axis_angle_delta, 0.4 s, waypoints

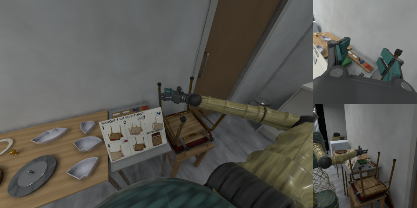R 681 -365 1074, 82 56 -10, 55 -82 -14, 84. Camera 126 -38 1515, 68 -33 -65, -44 -90 0

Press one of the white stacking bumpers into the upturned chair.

position: 0.8 1.0 -0.9; rotation: -0.81 0.57 -0.15 6.4
